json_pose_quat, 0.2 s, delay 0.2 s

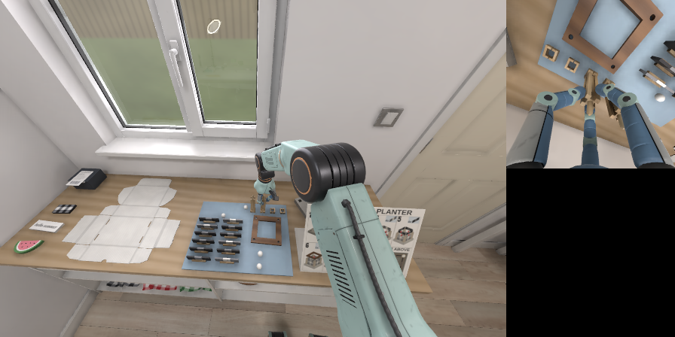R 554 195 112, 1 0 -100, -2 100 0, 20, tips 0 -17 146, 16 8 151, -17 8 151. Base. Camera 55 215 790, 73 5 -69, 6 -100 0
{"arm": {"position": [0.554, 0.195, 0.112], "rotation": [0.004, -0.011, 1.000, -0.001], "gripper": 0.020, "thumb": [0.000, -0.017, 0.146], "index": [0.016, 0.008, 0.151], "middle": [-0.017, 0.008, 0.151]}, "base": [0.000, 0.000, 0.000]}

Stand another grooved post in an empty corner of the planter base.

{"arm": {"position": [0.561, 0.175, 0.149], "rotation": [0.005, -0.029, 1.000, 0.001], "gripper": 0.005, "thumb": [0.000, -0.012, 0.144], "index": [0.005, 0.003, 0.146], "middle": [-0.004, 0.004, 0.147]}}
